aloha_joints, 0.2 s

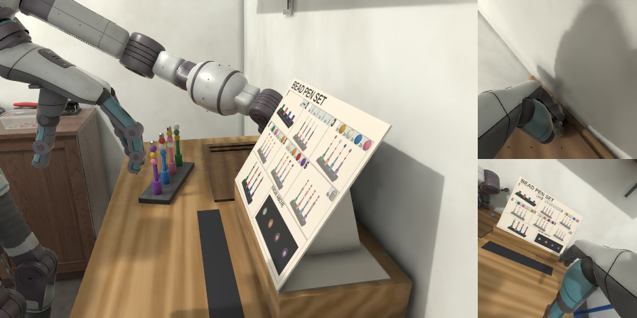R joints 67 85 -75 136 -136 60 -118, 488 -349 289, 0 0 -100, 100 0 0, 119, tips 21 -14 152, 30 130 154, 6 130 155. L joints 64 18 -70 49 24 -89 118, 840 260 28, 8 1 -100, -14 -99 -2, 0, tips 22 -46 153, 34 -70 155, 8 -65 153. Torso joints 565. Base. Camera 720 -845 482, -1 93 -37, 100 1 -1
[1.120, 0.312, -1.222, 0.857, 0.416, -1.545, 2.062, 0.00, 0.022, -0.046, 0.153, 0.034, -0.070, 0.155, 0.008, -0.065, 0.153, 1.164, 1.491, -1.304, 2.372, -2.366, 1.054, -2.052, 1.00, 0.021, -0.014, 0.152, 0.030, 0.130, 0.154, 0.006, 0.130, 0.155, 0.565, 0.000, 0.000, 0.000]

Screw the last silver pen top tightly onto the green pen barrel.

[1.138, 0.349, -1.241, 0.932, 0.444, -1.588, 2.072, 0.00, 0.023, -0.055, 0.150, 0.032, -0.064, 0.153, 0.008, -0.063, 0.152, 1.164, 1.491, -1.304, 2.374, -2.366, 1.055, -2.051, 1.00, 0.021, -0.014, 0.152, 0.030, 0.130, 0.154, 0.006, 0.130, 0.155, 0.565, 0.000, 0.000, 0.000]
